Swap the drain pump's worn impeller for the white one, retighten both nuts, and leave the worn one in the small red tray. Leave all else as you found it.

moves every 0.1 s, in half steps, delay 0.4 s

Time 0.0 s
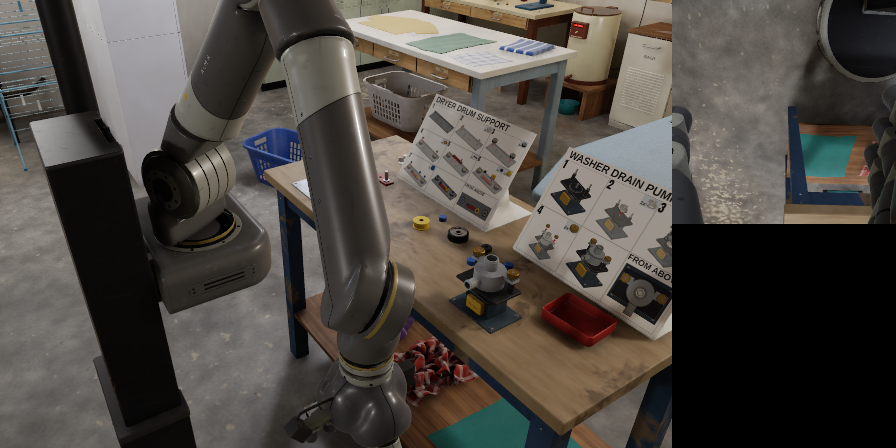C531 R504655367500600500449500586152t500408676i530590678m500590678r470590678e481516433

hold
Ri500503499r500503499
Ri500513494r500513494
Ri500520490r500520490
Ri500528483r500528483
Ri500522485r500522485
Ri500512491r500512491
Ri500506495r500506495
Ri500503497r500503497
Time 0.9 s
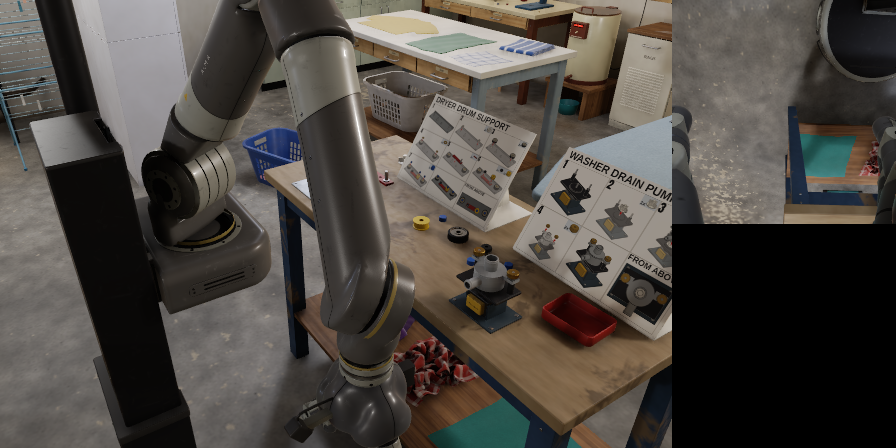C531 R504655367500600500449500586152t500408676i530610668m500590678r470610668e481516433

Rt500501500m500499500
R507498511500498500500t500509500m500491500
R516496527500496500500t500512500m500488500
R528492546500492500500t500511499m500489499
R541490566500488498500t500509499m500490499
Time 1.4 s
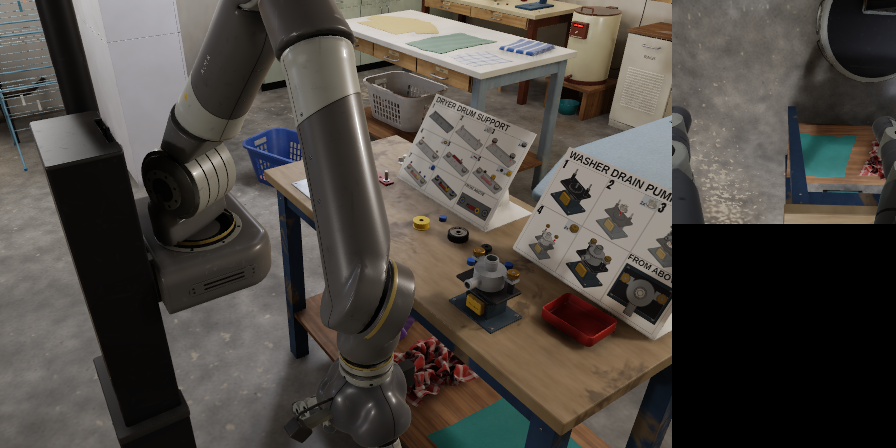C531 R504655367500600500449500586152t500407676i530623659m500590678r470623659e481516433

R551488582500484498500t500508500m500489500
R558486593502480498500t500507500m500488500
R561486597502476498500t500507500m500488500
R561486599502474498500t500507500m500488500e485486536
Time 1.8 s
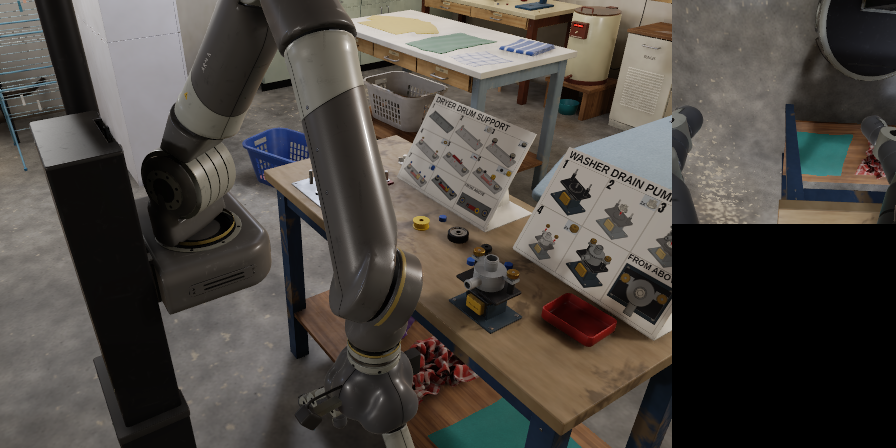C531 R509653374500600500445500584134t500420676i530621660m500577678r470621660e480513439

R561486599504472499500t500507500m500489500
R563484598504470499500t500508500m500495500
R563486600504468499500t500509500m500496500
R563486600505466497500t500509500
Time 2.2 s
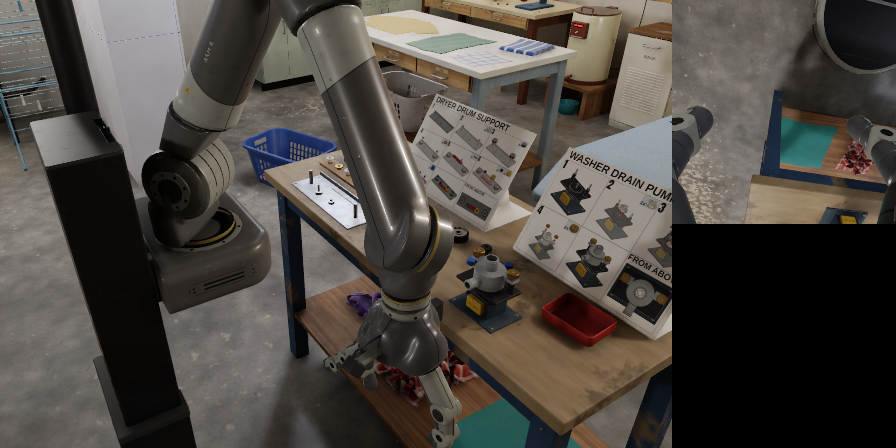C531 R521651395502600501432501573111t500428676i530621660m500562678r470621660e477510449

R561484597505466497500t500510499
R561484597504468499500t500503500i500503497m500490500r500503497
R563486598504466499500t500517499i500500499m500468495r500500499
R563486600504466499500t500502500i500504497m500501500r500504497e514506516
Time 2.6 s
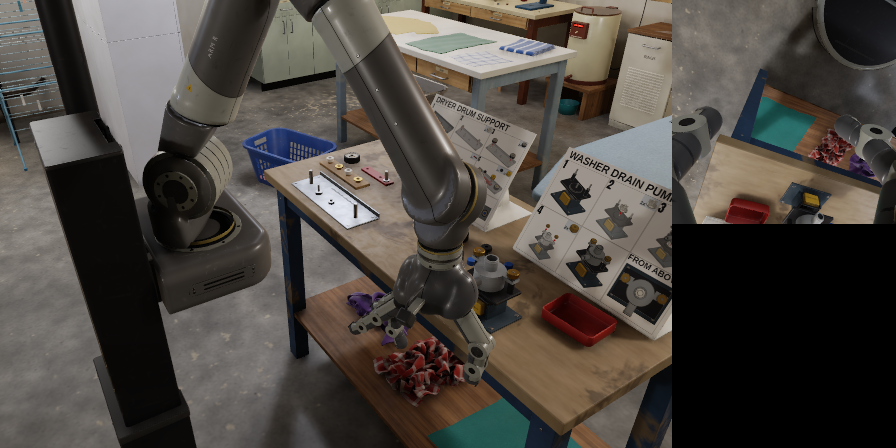C531 R535647417502600504417500555095t500436676i530621660m500555678r470621660e476508456

R561486597504466499500t500503500m500503501
R561486597504466499500t500496500i500503497m500518502r500503497
R563486600506468499500i500505496r500505496
R563486600506470499500
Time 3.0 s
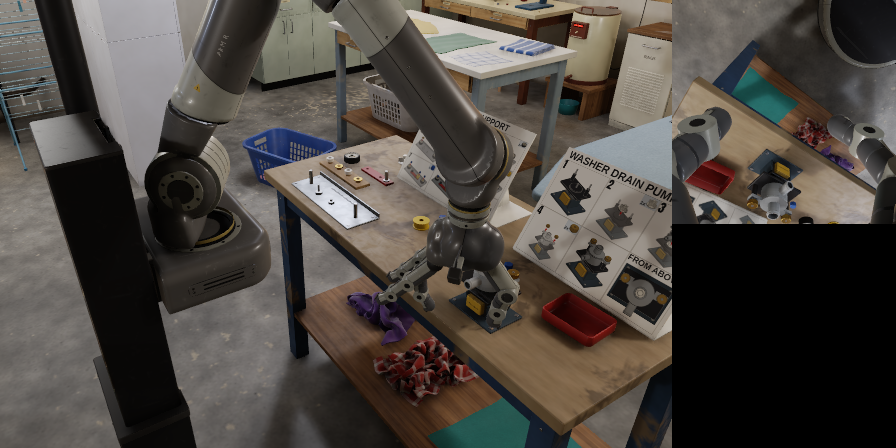C531 R548644439502600506405500532065t500447676i530619662m500536676r470619662e478509461

R563486598504472499500i500505496r500505496
R563486598504472499500i500504497r500504497
R561486597504474499500i500502498r500502498
R559486597504478499500e537528521
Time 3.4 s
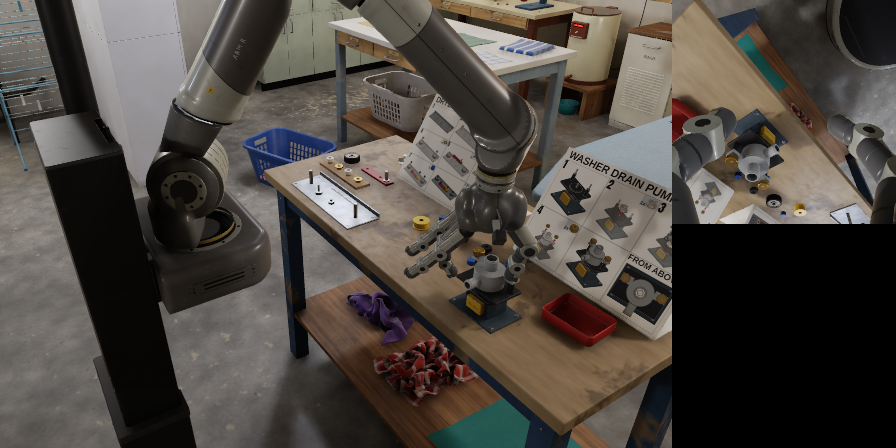C531 R562641462500600510400499507083t500446676i530621661m500552678r470621661e485513467

R554486588502482498500e536528519
R548488573502484498500
R536492558502488498500
R526494544502494498500
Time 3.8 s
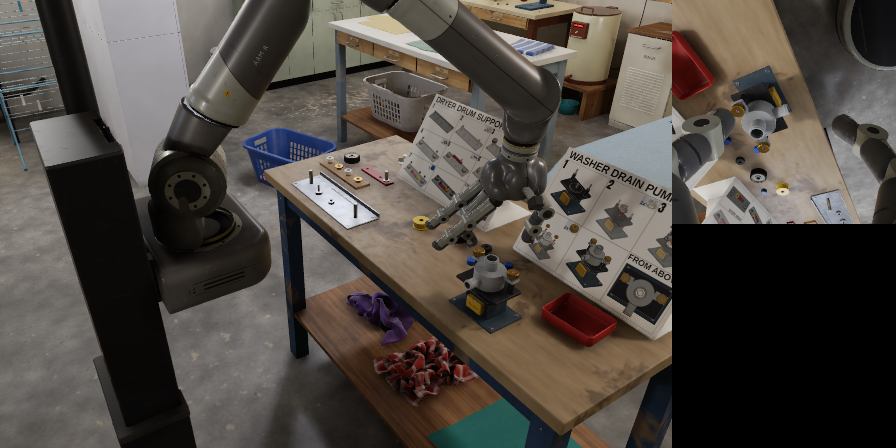C531 R575638483498599512401499487084t500445676i530624658m500553678r470624658e493519473

R514496526
R507498509
hold
hold
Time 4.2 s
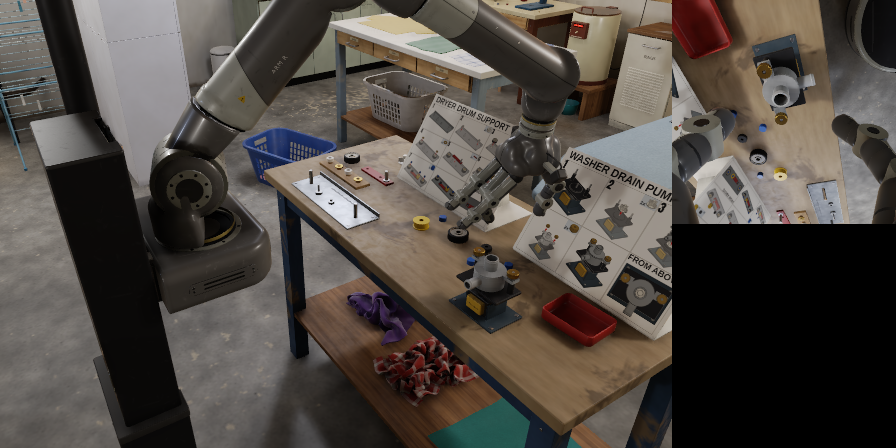C531 R584635499496599513403500476084t500445676i530623659m500553678r470623659e499524477

R500500500500496500500t500501500i500502498m500499500r500502498
R497508506500486500500t500509500m500491500
R496516512500474500500t500512500m500488500
R494524517498458500500t500512500m500488500
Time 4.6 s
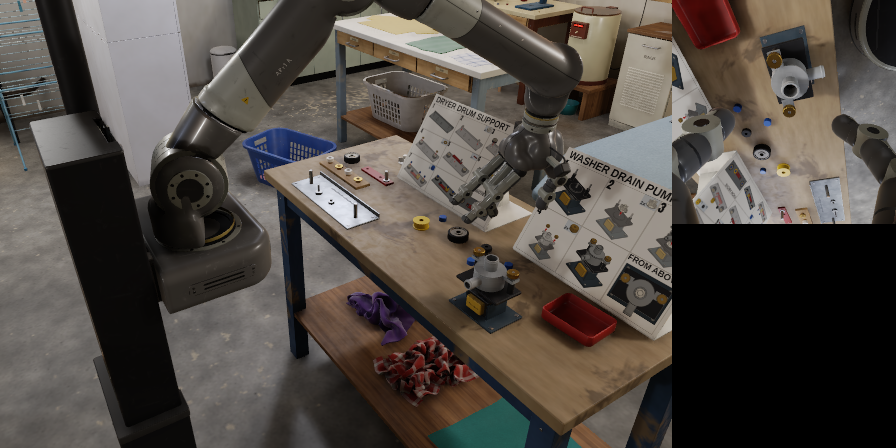C531 R586635501497599513403500476084t500445676i530623659m500553678r470623659e500525478

R493526523496444499500t500512500m500488500
R490528525496432497500t500512500m500488500
R490530525498424498500t500512500m500489500
R491528523498422498500t500511498i500501499m500484496r500501499
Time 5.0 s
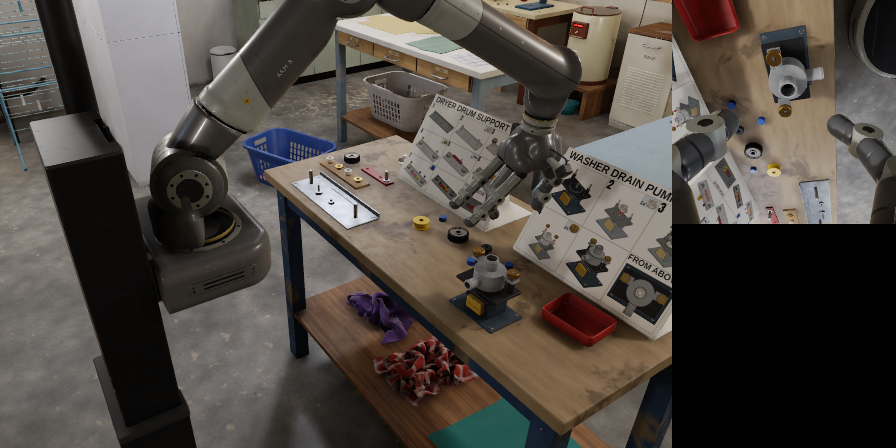C531 R585637503495599512408500461068t500453676i530622659m500544678r470622659e501527478

R493526521499420496500t500503500i500503497m500497500r500503497e512514498
R493524521499420496500t500509498i500502498m500487497r500502498e511510495
R491524519499422496500t500500501i500505496m500504502r500505496e508508497
R491524521501422496500m500504501
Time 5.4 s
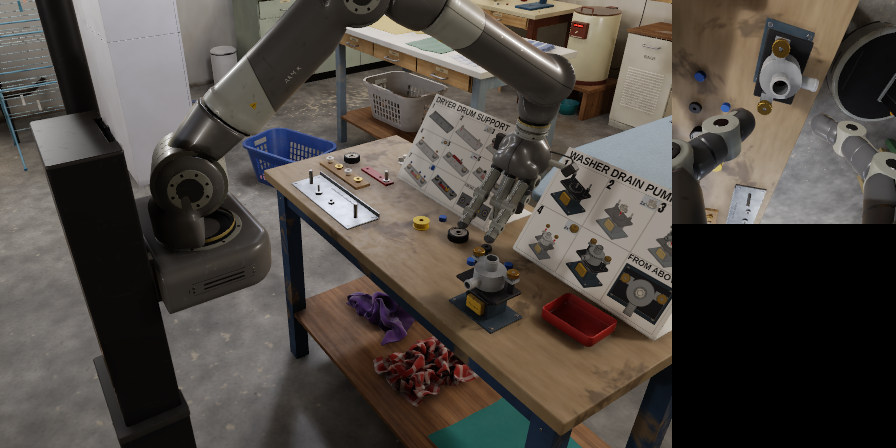C531 R583644508491599506441500419041t500466676i530622660m500531678r470622660e505530480

R491524521501422496500i500503497r500503497
R491524519501422496500
R491524519503420496500t500499500
R491524519503420496500
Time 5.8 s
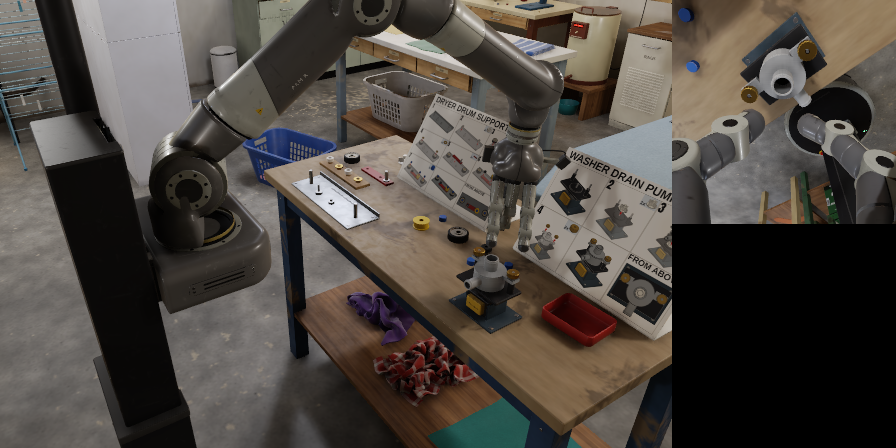C531 R581649513492600500498500400029t500471675i530623659m500523677r470623659e507533479

R491526521503422496500e510508487
R491528523503424496500e512512486
R491528521504426499500
R489526521504434499500
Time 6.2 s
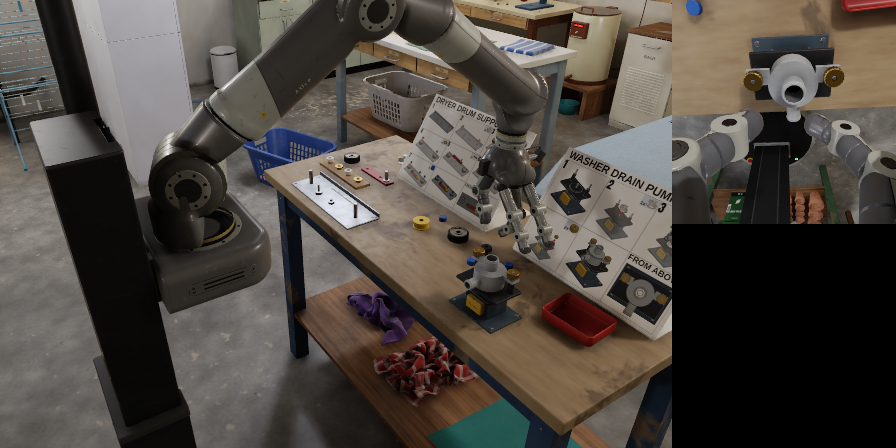C531 R580655517496600498557500418035t500469676i530625657m500528678r470625657e508534479

R491524519502446498500
R494522517502460498500
R494518513502472500500
R497510508502486500500
